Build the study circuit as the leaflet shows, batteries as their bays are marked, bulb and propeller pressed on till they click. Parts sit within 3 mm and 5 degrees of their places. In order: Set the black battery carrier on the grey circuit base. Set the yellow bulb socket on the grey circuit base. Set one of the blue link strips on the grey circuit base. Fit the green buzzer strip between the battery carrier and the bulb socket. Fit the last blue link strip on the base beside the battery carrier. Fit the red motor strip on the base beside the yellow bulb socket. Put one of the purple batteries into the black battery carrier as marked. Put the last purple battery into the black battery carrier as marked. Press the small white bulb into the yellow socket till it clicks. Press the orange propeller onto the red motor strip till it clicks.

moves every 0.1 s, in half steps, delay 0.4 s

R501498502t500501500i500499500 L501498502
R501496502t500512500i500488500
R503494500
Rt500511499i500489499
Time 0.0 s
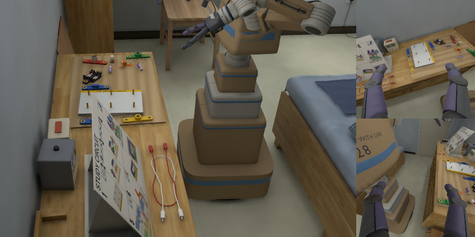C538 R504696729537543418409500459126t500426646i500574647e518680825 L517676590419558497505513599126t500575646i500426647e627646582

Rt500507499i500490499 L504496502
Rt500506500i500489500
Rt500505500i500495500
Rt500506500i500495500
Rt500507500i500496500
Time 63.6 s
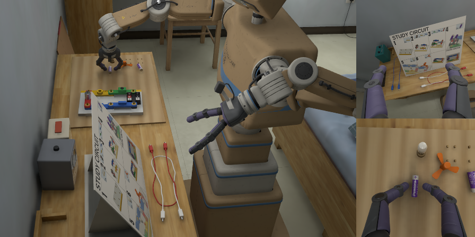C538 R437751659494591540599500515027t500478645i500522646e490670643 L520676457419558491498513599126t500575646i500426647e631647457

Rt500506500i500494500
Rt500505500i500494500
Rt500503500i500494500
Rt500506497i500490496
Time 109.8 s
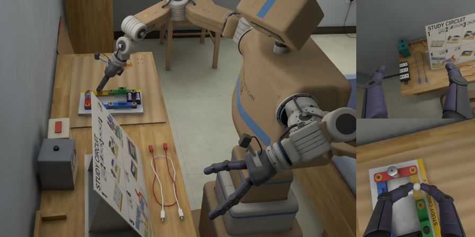C538 R434742605450586506514501599012t500488645i500516645e509662632 L530676408419558491499512599126t500575646i500426647e640647407

R504526505
R504530505
R504534505
R504538505
R504538505i500461479
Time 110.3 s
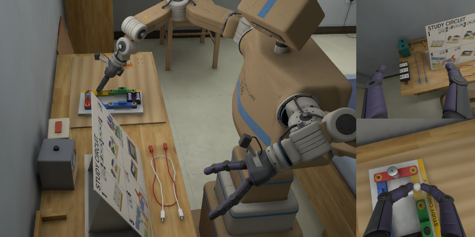C538 R434742605449586506514501599011t500489644i500517644e509662632 L530676408419558491499512599126t500575646i500426647e640647407

R504540505
hold
hold
R504516505t500513494i500478492
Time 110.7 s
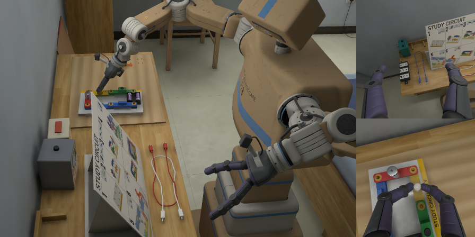C538 R434743605449586506514501599011t500489644i500517644e509663632 L530676408419558492499512599126t500575646i500426647e640646407

R504496505t500499500i500499501
R504492505t500498500i500502500
R504490502t500497499i500504500
R504472502t500488500i500510500
R504456505500502500500t500485501i500512501
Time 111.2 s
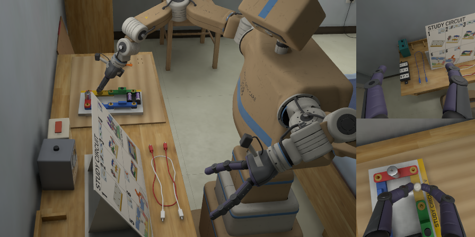C538 R434743605449586506514501599012t500489644i500517644e509663632 L530676408419558491499513599126t500575646i500426647e640646407

R509460523500512500500t500488502i500507502
R516472550500522500500t500495501
R525486579500534500500
R531498599502542499500
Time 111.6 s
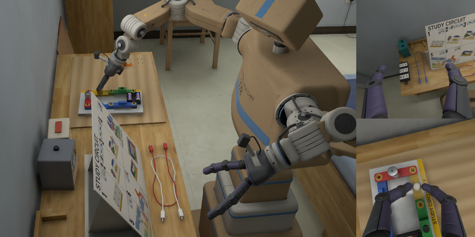C538 R435740605451587506514501599022t500483644i500521645e509661633 L530676408419558491499513599126t500575646i500426647e640647407

R533504611502546499500
R535508612500546497500
R535512609500546497500
R534516608502548499500
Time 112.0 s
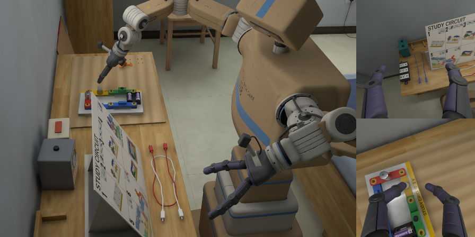C538 R438734615452587513529501596041t500472646i500529646e512658637 L530676408419558491499513599126t500575646i500426647e640647407

R532518609500548500500
R532520603500544500500
R530520595502540499500e504508505
R523518577502534499500
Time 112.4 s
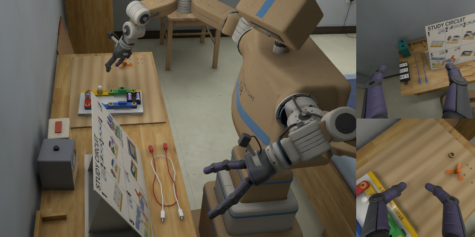C538 R445736639461588528559500581040t500472646i500528646e517660644 L530676408419558491499513599126t500575646i500426647e640647407

R517516554500522500500
R514514535500512500500
R509506516
R504500505503502500500
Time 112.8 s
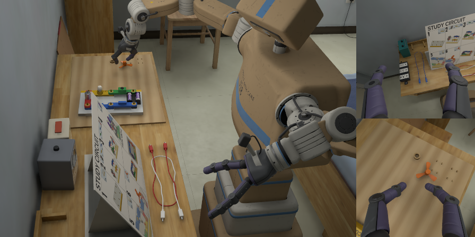C538 R452741662473588539582500557040t500472646i500528646e519662647 L530676408419558491499513599126t500575646i500426647e640647407

hold
R500498497500500500500
R502498499
R500500500t500504500i500495500
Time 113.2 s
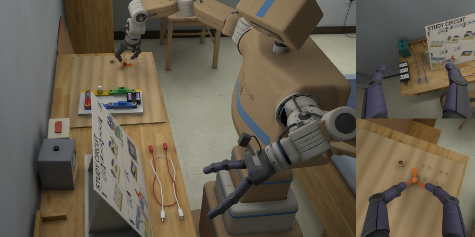C538 R455744670478588542588500547040t500472646i500528646e520664648 L530676408419558491499513599126t500575646i500426647e640647407

R494510508501500502500
R488520513503500503500t500504500i500495500
R489524512503500503500t500504500i500495500
R495520510t500504500i500495500
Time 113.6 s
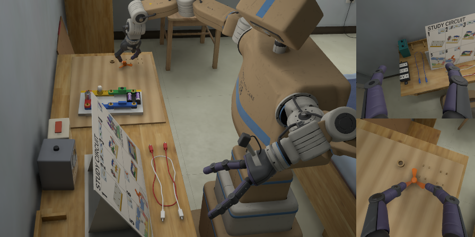C538 R455744670478588543588500547040t500472646i500528646e519664647 L530676408419558491499513599126t500575646i500426647e640647407

R500510506t500504500i500495500
R501502502t500504500i500495500
Rt500504500i500495500
Rt500504500i500495500
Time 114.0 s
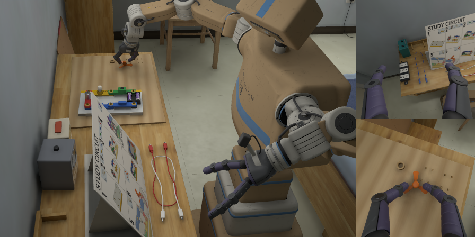C538 R452749673477587544588500547028t500477646i500522646e518667646 L530676408419558491499513599126t500575646i500426647e640647407

Rt500504500i500495500
Rt500504500i500495500
Rt500504500i500495500
Rt500505498i500491496
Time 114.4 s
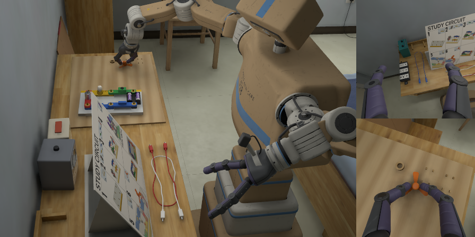C538 R452750673477587544588500547018t500482646i500517647e517668646 L530676408419558491499513599126t500575646i500426647e640647407

Rt500515492i500476487
Rt500525486i500463476
Rt500527484i500462474
Rt500527485
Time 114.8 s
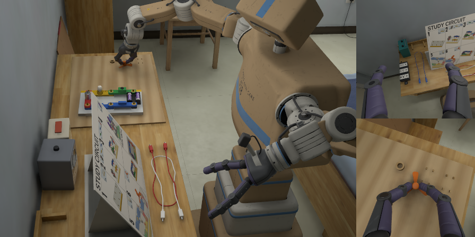C538 R452750673477587544588500547012t500485646i500514647e517668646 L530676408419558491499513599126t500575646i500426647e640647407

Ri500462475
R502488499t500526486
R502476496
R495464475500494500500
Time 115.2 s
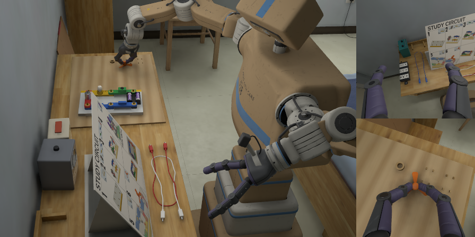C538 R452750673477587544588500547008t500487644i500512646e517668646 L530676408419558491499513599126t500575646i500426647e640647407

R487456451500486500500
R477452423500480500500
R470452402500476500500
R466456392500474500500
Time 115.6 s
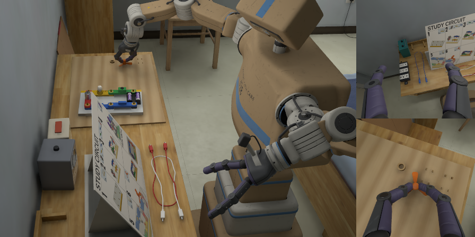C538 R452747672476587544588500547008t500487644i500512646e518667646 L530676408419558491499513599126t500575646i500426647e640647407

R467460389500474500500
R466462385500474500500
R466466385499474498500
R466470385499474498500
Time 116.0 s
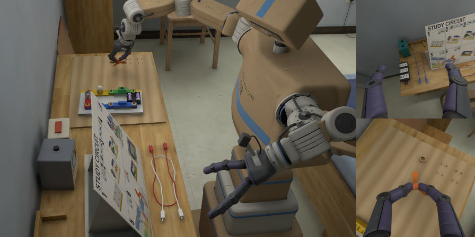C538 R446739657470587540581501559008t500487644i500512646e516661643 L530676408419558491498513599126t500575646i500426647e640647407

R463474385500472500500
R463478382500472500500
R466484385500474500500
R469496395498476501500
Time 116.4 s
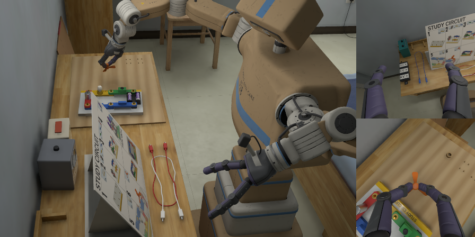C538 R437730630463587533566500575008t500487644i500512646e510657632 L530676408419558491499513599126t500575646i500426647e640647407

R474508417498480501500
R482518445498484501500
R491524471
R498516491500496500500
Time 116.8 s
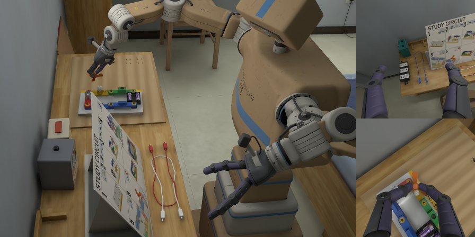C538 R429727604457587525550500587008t500487644i500512646e504655615 L530676408419558491498513599126t500575646i500426647e640647407

R502504499
hold
R503498503498500501500
hold
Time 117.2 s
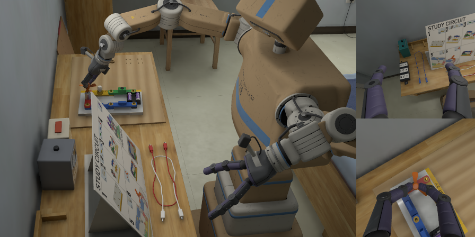C538 R425731593455587521542500591008t500487644i500512646e501658606 L530676408419558491499513599126t500575646i500426647e640647407

hold
hold
hold
hold
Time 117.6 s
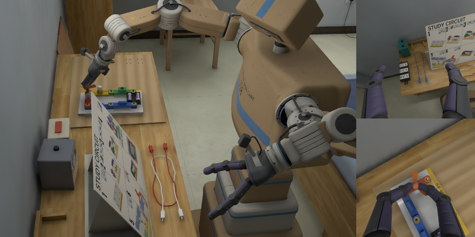C538 R425731593455587520541500591008t500487644i500512646e501659606 L530676408419558491499513599126t500575646i500426647e640647407

R501498504
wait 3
R504500502500502500500
R504502502500504500500
R503504500500504500500
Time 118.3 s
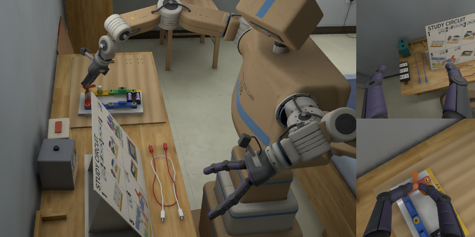C538 R425731593455587520541500591008t500487644i500512646e501659606 L530676408419558491499513599126t500575646i500426647e640647407

R501506502
R503506503
R503506503
R503508503
R501508502
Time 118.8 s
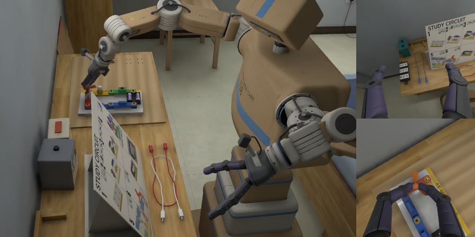C538 R425732593455587521543500590008t500487644i500512646e501659605 L530676408419558491499513599126t500575646i500426647e640647407

R503506500
hold
R503498503500500500500
hold
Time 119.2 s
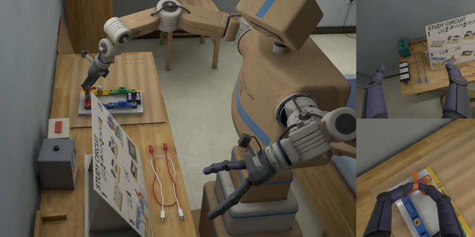C538 R425734593455587521543500590008t500487644i500512646e501661605 L530676408419558491499513599126t500575646i500426647e640647407

hold
hold
R503504503
R503510503
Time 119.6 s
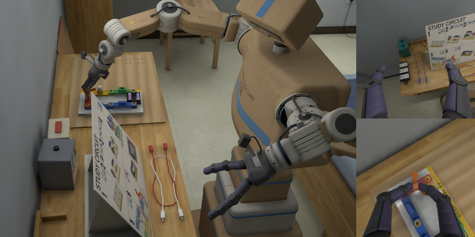C538 R425735593455587521543500590008t500487644i500512646e501661605 L530676408419558491499512599126t500575646i500426647e640647407

R504512502
R504516502
R503518503
R503520503
hold
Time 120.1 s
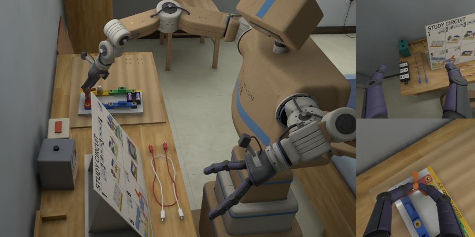C538 R425736593455587521543500590008t500487644i500512646e501662605 L530676408419558491499512599126t500575646i500426647e640647407

hold
R504504505t500520490i500470483
R505494503t500507497i500489496
R503492503t500499500i500501500
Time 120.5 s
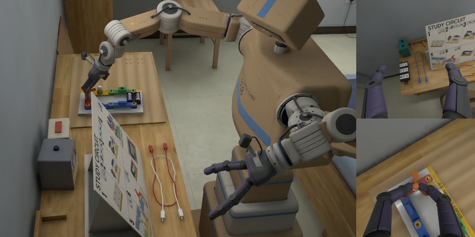C538 R425736593454586522543500590008t500487644i500512645e501662604 L530676408419558491499512599126t500575646i500426647e640646407

R503490503t500497500i500503500
R504476502t500496500i500505500
R508458501t500482501i500519500
R528438502t500478501i500524500
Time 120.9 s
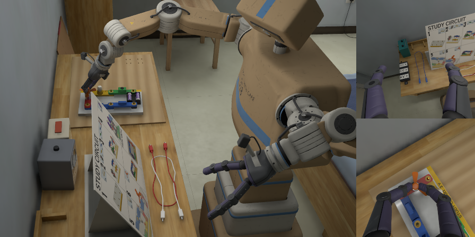C538 R425736593455587521543500590010t500486645i500512646e501662604 L529676408419559491499513599126t500575646i500426647e640646407

R548420504t500483501i500519501e518434534
R562416505i500510500e527420535
R569424504e532420528
R559442505t500499500e530436520
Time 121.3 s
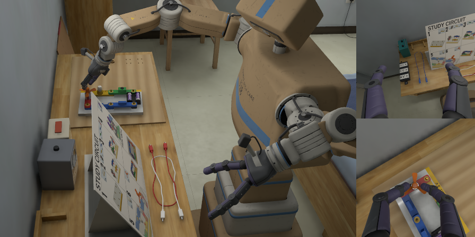C538 R426730593455587521543500590032t500475646i500523646e501659605 L530676408419558492499512599126t500575646i500426647e640647407

R542462506e523454509
R522482505
hold
hold
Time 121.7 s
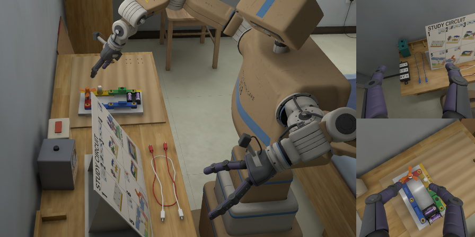C538 R439713593454586521543500590058t500463646i500537647e507643613 L530676408419558491499513599126t500575646i500426647e640647407

hold
hold
hold
hold
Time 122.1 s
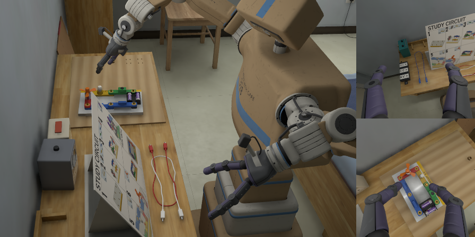C538 R443710594455587521543500590059t500462646i500537646e510637615 L530676408419558491499512599126t500575646i500426647e640647407

hold
hold
hold
hold
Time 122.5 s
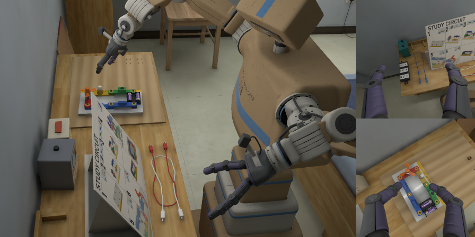C538 R443710594455587521543500590059t500462646i500537646e510637615 L530676408419558491499513599126t500575646i500426647e640647407

hold
hold
hold
hold
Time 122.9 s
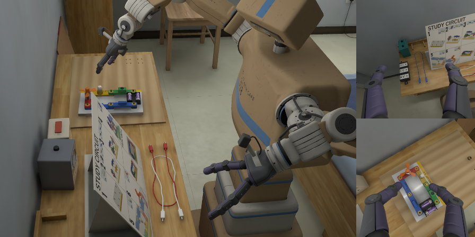C538 R443710594455587521543500590059t500462646i500537646e510637615 L530676408419558491499513599126t500575646i500426647e640647407

done
